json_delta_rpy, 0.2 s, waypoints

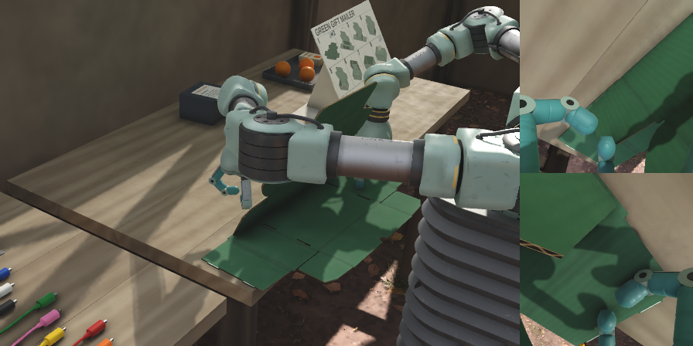R 469 -267 767, -1 6 -100, 22 -97 -6, 84, tips 0 -111 126, 17 9 108, -17 10 108. L 568 141 837, -2 -5 -100, -32 -94 6, 81, tips 0 108 128, 16 -9 108, -16 -10 108. Base. Camera -67 1107 1539, 46 -75 -48, -84 -55 5

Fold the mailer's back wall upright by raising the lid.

{"right": {"position": {"x": -0.1, "y": -3.1, "z": -7.4}, "rotation": {"roll": -2.4, "pitch": -0.3, "yaw": -0.4}, "grip": 0.49, "thumb": {"thumb_x": 0.0, "thumb_y": 5.9, "thumb_z": 4.5}, "index": {"index_x": -0.1, "index_y": 0.0, "index_z": 0.1}, "middle": {"middle_x": 0.5, "middle_y": -0.1, "middle_z": 0.2}}, "left": {"position": {"x": -37.4, "y": -1.1, "z": 1.1}, "rotation": {"roll": 7.5, "pitch": -2.7, "yaw": 6.7}, "grip": 0.59, "thumb": {"thumb_x": 0.0, "thumb_y": 5.8, "thumb_z": -3.7}, "index": {"index_x": 0.1, "index_y": -0.2, "index_z": 0.2}, "middle": {"middle_x": -0.3, "middle_y": 0.3, "middle_z": -0.2}}, "base": {"forward": -0.1, "left": 0.1, "turn_left": 0.0}}
